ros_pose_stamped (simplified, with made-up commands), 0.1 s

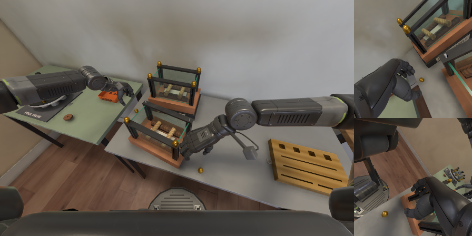R 248 -74 202, 0 0 -100, -22 97 0, 53, tips 15 12 124, 21 81 125, 4 81 125, -13 82 122, -27 84 109. L 568 272 187, 0 0 -100, -94 34 0, 54, tips 15 -12 125, 21 -81 126, 4 -81 126, -13 -81 122, -28 -83 110. Base. Head 0 51. Camera 69 0 654, 62 0 -78, 0 -100 0
right_pose: {position: {x: 0.2483, y: -0.0735, z: 0.2022}, orientation: {x: 0.113, y: -0.994, z: -0.002, w: 0.002}}
right_gripper: {position: 0.0531}
right_thumb: {thumb_x: 0.0150, thumb_y: 0.0124, thumb_z: 0.1244}
right_index: {index_x: 0.0211, index_y: 0.0805, index_z: 0.1249}
right_middle: {middle_x: 0.0042, middle_y: 0.0806, middle_z: 0.1250}
right_ring: {ring_x: -0.0127, ring_y: 0.0816, ring_z: 0.1215}
right_little: {little_x: -0.0274, little_y: 0.0836, little_z: 0.1087}
left_pose: {position: {x: 0.5683, y: 0.2721, z: 0.1873}, orientation: {x: 0.575, y: -0.818, z: 0.000, w: 0.003}}
left_gripper: {position: 0.0539}
left_thumb: {thumb_x: 0.0153, thumb_y: -0.0122, thumb_z: 0.1249}
left_index: {index_x: 0.0210, index_y: -0.0807, index_z: 0.1257}
left_middle: {middle_x: 0.0045, middle_y: -0.0814, middle_z: 0.1256}
left_ring: {ring_x: -0.0128, ring_y: -0.0814, ring_z: 0.1217}
left_little: {little_x: -0.0277, little_y: -0.0835, little_z: 0.1095}
base: {forward: 0.0000, left: 0.0000, turn_left: 0.000}
head: {pan: -0.001, tilt: 0.898}

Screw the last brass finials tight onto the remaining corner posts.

right_pose: {position: {x: 0.2402, y: -0.0886, z: 0.1535}, orientation: {x: 0.114, y: -0.994, z: -0.001, w: 0.003}}
right_thumb: {thumb_x: 0.0151, thumb_y: 0.0125, thumb_z: 0.1244}
right_index: {index_x: 0.0211, index_y: 0.0806, index_z: 0.1248}
right_middle: {middle_x: 0.0042, middle_y: 0.0807, middle_z: 0.1250}
right_ring: {ring_x: -0.0127, ring_y: 0.0818, ring_z: 0.1215}
right_little: {little_x: -0.0276, little_y: 0.0832, little_z: 0.1091}
left_pose: {position: {x: 0.5986, y: 0.2785, z: 0.1447}, orientation: {x: 0.580, y: -0.815, z: 0.000, w: 0.003}}
left_gripper: {position: 0.0541}
left_thumb: {thumb_x: 0.0154, thumb_y: -0.0116, thumb_z: 0.1247}
left_index: {index_x: 0.0209, index_y: -0.0809, index_z: 0.1257}
left_middle: {middle_x: 0.0045, middle_y: -0.0815, middle_z: 0.1255}
left_little: {little_x: -0.0276, little_y: -0.0833, little_z: 0.1096}
base: {forward: -0.0003, left: -0.0001, turn_left: 0.000}
head: {pan: 0.000, tilt: 0.897}
